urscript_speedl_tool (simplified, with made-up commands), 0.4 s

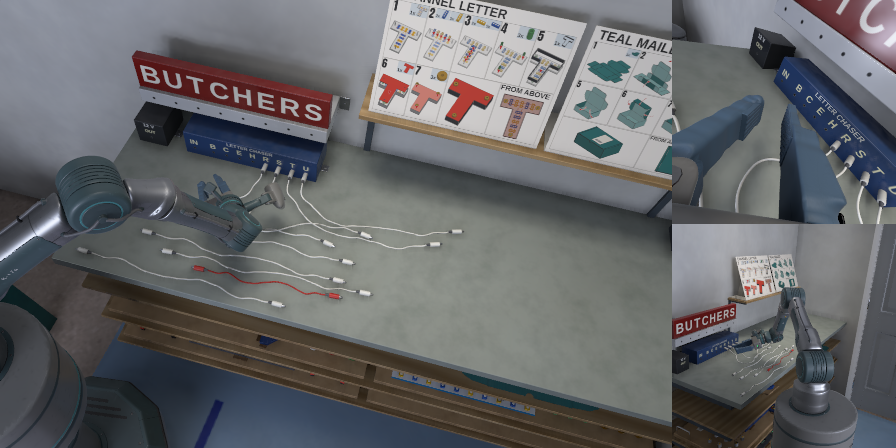R -240 1157 919, -38 36 85, 87 -17 46, 26. Base. Camera 1255, 6 82 57, 100 -7 0

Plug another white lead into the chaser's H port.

speedl(in_tool([0.009, -0.154, -0.001, 0.86, 0.18, -0.36]), a=5)
rq_move(172)
set_base([0.000, 0.000, 0.000])
